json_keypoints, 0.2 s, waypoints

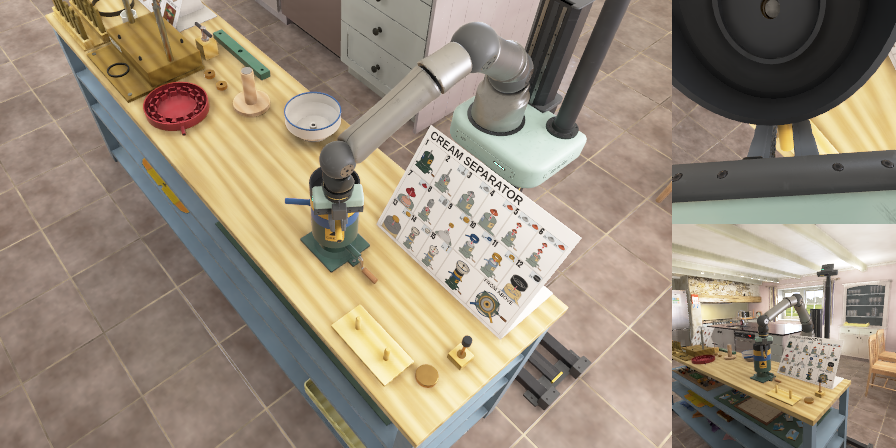R 662 45 1003, 0 0 -100, -83 56 0, 15. Base. Camera 1159 660 2049, -38 -47 -80, -78 62 0
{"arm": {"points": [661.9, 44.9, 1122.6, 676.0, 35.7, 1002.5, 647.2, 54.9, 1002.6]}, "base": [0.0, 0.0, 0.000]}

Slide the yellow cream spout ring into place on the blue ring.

{"arm": {"points": [666.6, 41.2, 1122.6, 674.2, 35.4, 1002.5, 658.4, 47.7, 1002.6]}, "base": [0.1, -0.2, 0.000]}
